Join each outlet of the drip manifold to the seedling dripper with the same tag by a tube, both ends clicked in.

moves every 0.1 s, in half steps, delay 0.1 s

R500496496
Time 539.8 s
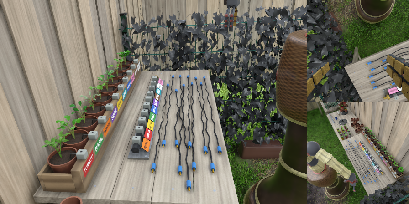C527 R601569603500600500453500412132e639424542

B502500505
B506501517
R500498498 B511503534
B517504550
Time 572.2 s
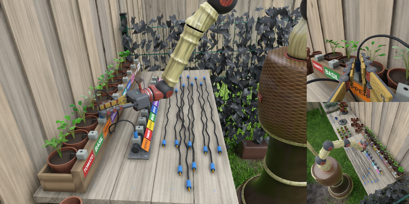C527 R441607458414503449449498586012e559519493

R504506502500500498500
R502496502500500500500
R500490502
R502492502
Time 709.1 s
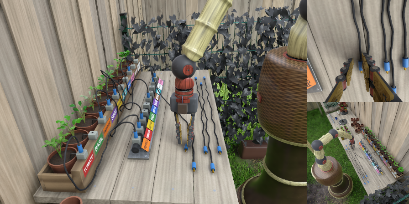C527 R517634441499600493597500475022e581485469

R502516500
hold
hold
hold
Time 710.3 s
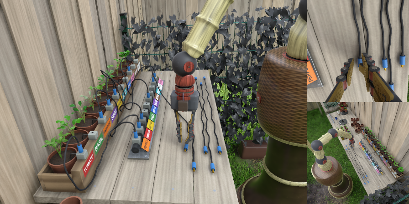C527 R517629439498600493598500479021e583481469

R501474480500488500500
R503486484500490500500
R503494492500494500500
hold
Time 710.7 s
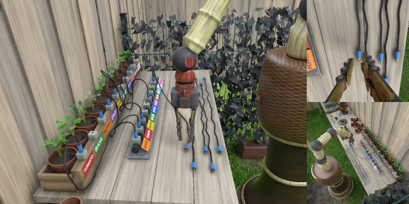C527 R517626435499600493599500485022e584480467

hold
hold
hold
hold
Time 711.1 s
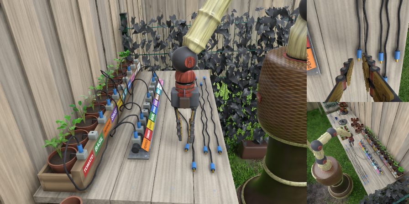C527 R517626435499600493599500486022e584480467

hold
hold
R505506510500506500500
R509518519500510500500
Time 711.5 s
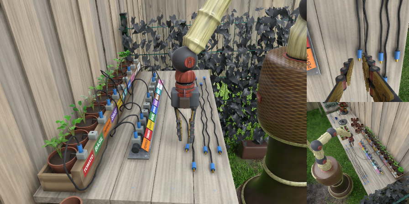C527 R517626436499600493599500484022e584480468

R510530525500514500500
R510532523500512500500
R507526517500508500500
R503516510
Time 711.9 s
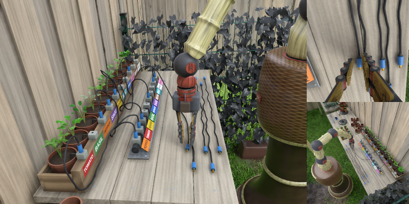C527 R519633440499600494597500476022e582483469

R496506506500506502500
R492500505500510502500
R486496505500512500500
R486498505500510500500
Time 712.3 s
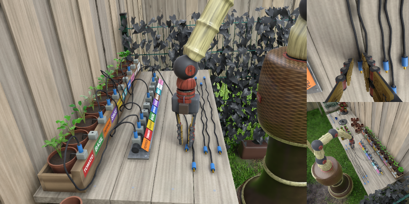C527 R517634441498600494596500471022e581484469

R492504503
R498510502
R504514502
R504516502
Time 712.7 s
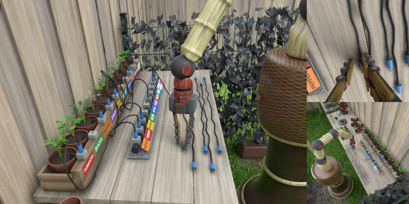C527 R515634441498600493595500468021e580485469

R504516502
hold
hold
hold
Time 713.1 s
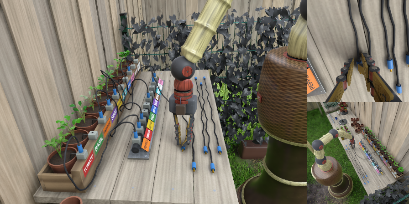C527 R515636441498600493595500468020e579486469

hold
hold
R508492503
R506482502
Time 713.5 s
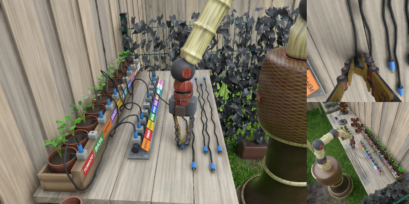C527 R515636441498600494595500468019e580486469

R502466498500498500500
R499456492500496500500
R497456486500494500500
R497462482500492500500
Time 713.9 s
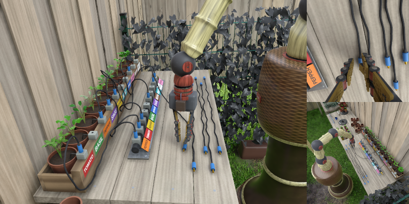C527 R515629440498600494596500471021e582481469

R497474480500490500500
R497484484500492500500
R501494492
hold
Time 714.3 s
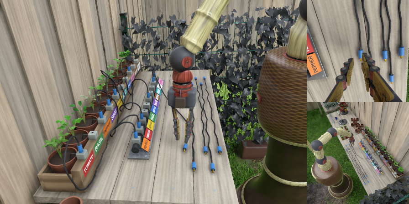C527 R514626436498600494597500476022e582480467

R502496502498500500500
R502496502
hold
hold
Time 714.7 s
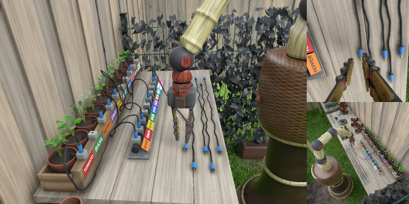C527 R514626436498600493597500476022e582480468

hold
hold
hold
R509506511
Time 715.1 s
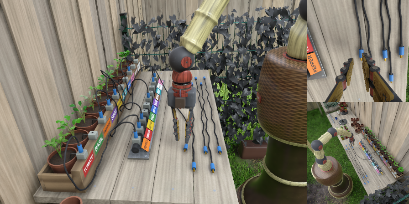C527 R514626436498600493597500476022e582480468

R515516517
R518528523500502500500
R515532521
R511528517
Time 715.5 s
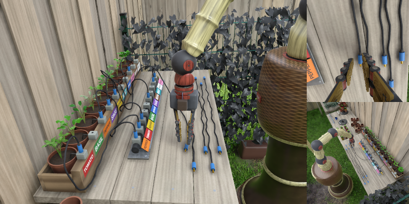C527 R517632440498600493597500475022e582482469

R505518510
R498506506500506500500
R494500504500510500500
R488498505500510500500
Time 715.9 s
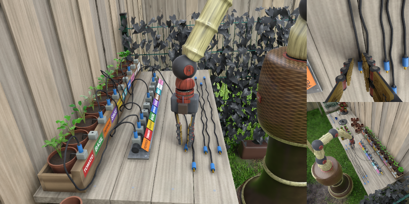C527 R517634441498600493596500471022e580484469

R488500505500508500500
R492504503
R498510502
R500514502500502502500
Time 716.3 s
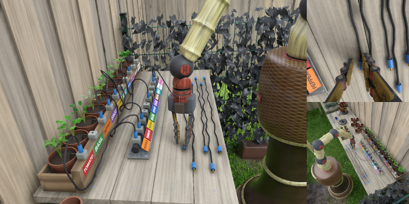C527 R514634441498600493595499468022e579485469

R502518502
hold
hold
hold
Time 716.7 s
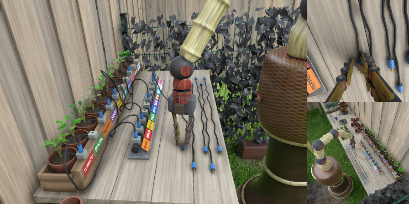C527 R514635441498600492595499468020e578486469

hold
hold
hold
hold
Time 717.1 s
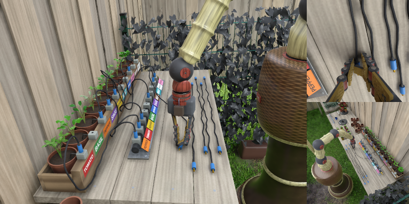C527 R514636441498600493595500467019e578486469

hold
hold
hold
R504492502
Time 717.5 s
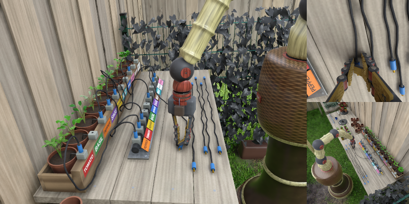C527 R514636441498600493595500467019e579486469

R504482502
R502468498500498500500
R499456492500496500500
R493454485500494500500
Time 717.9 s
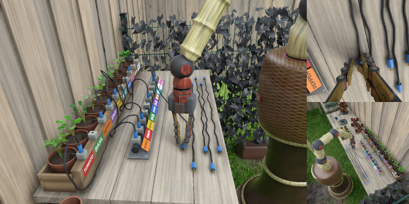C527 R514631441498600493595500469021e580483469

R493462481500492500500
R493474481500490500500
R493484485500492500500
R496492494
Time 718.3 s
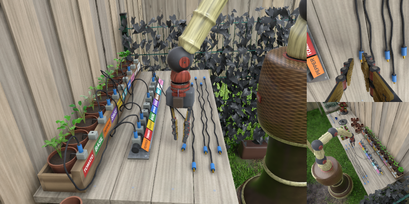C527 R512626437498600493597500474022e581481468

hold
hold
hold
hold
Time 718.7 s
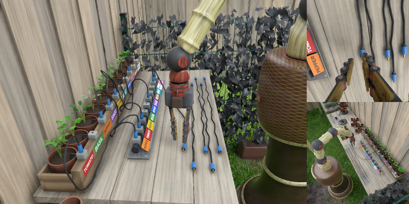C527 R512626437498600493597500475022e581481468

hold
hold
hold
hold
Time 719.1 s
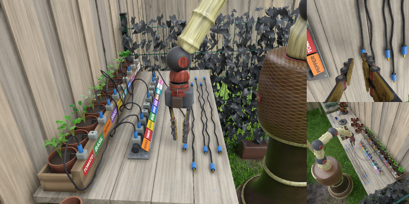C527 R512626437498600493597500474022e581481468

hold
hold
hold
R510500505
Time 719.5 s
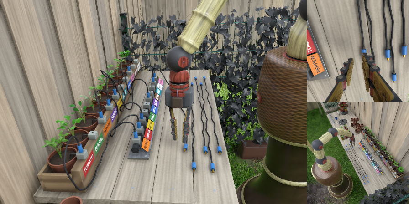C527 R512626437498600493597500474022e581481468

R519504509500502500500
R525514516500504500500
R523520520500504500500
R517530517
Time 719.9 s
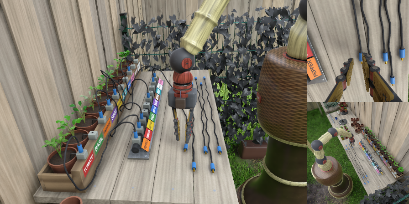C527 R516629439498600493596500473022e582481469

R509532513
R503528508
R502520504
R502512502
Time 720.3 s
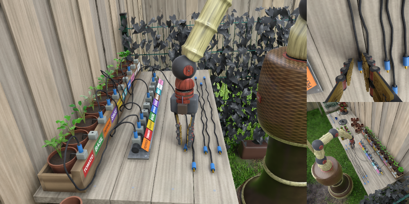C527 R517635441499600493596499473022e580484469

R502512502
hold
hold
hold
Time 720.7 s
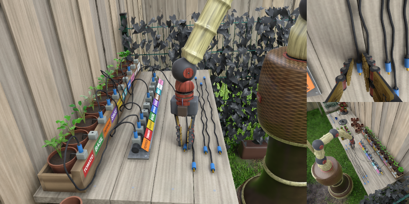C527 R517636441499600493596499472022e579486468

R502500500500500502500
hold
hold
R500500500500500502478
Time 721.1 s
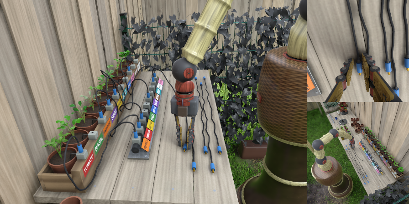C527 R517637441499600494596500472022e579486468

hold
hold
hold
hold
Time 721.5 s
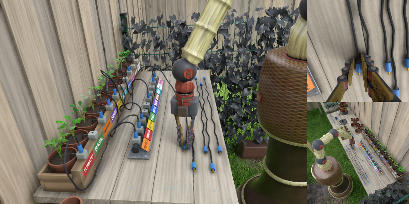C527 R517637441498600494596500472013e579486468

R502498502
hold
hold
hold
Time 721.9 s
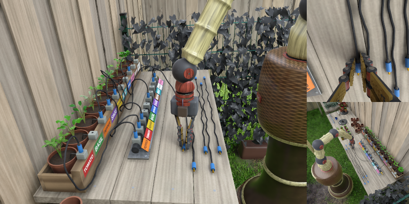C527 R517637441498600494596500472012e579486468

hold
R502494502
R502486502
R500470506
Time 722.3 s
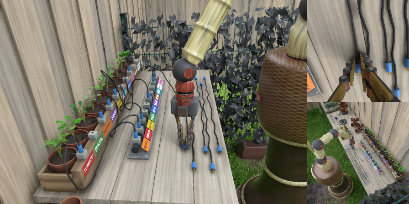C527 R517636441498600494596500472012e580485468

R493446512502498498500
R487426521508496497500
R476408532512494497500
R467398542516492495500
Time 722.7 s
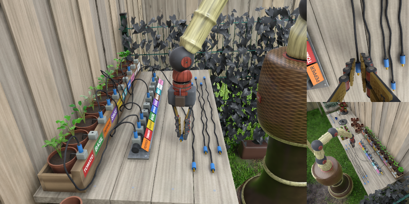C527 R514623445499600498597500475012e582477470

R461392549518490495500
R456392555522488496500
R456392555522488496500
R456390555522488496500
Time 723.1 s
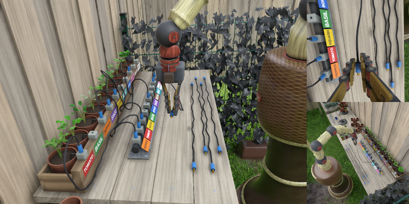C527 R505601455502599512598500483012e583468473

R458390555522490496500
R456390557522490497500
R454392557522488497500
R450396557524488498500
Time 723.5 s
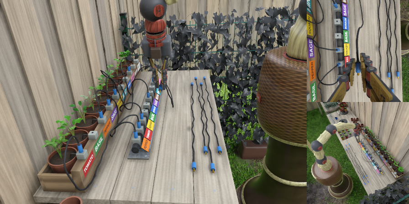C527 R495579466502596526600500491012e583463475

R442406558524488498500
R430416559522488499500
R420428561522488499500
R412438562522488499500
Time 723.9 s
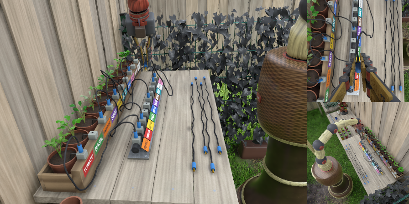C527 R481561478501591541600499499012e576463475

R407444564524488502500
R413450568524488504500
R431460577524488504500
R454476589522488503500
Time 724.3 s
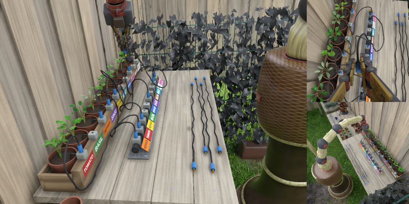C527 R463552492497584555600499507012e566470476

R481494607522488503500
R502510618522488503500
R516520625522488503500
R519526628522488503500
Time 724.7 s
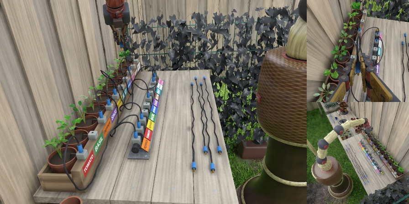C527 R461554515490575566599499515012e567470483

R521526628522488503500
R521528628522488503500
R521528628522488505500
R523528628522490505500
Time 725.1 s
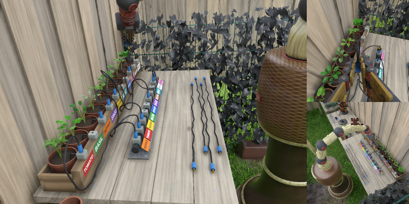C527 R464560542483563575597499523012e571469492

R523528628522488505500
R523528628520488505500
R523528628520488507500
R523526628522488507500
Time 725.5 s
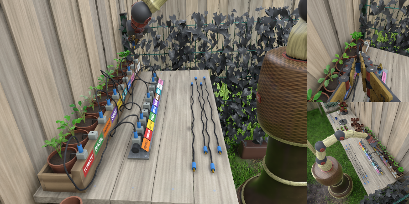C527 R468566568474551582595499531012e573472502

R523530628522488507500
R523528628520488507500
R524528626520488507500
R524528626519488509500
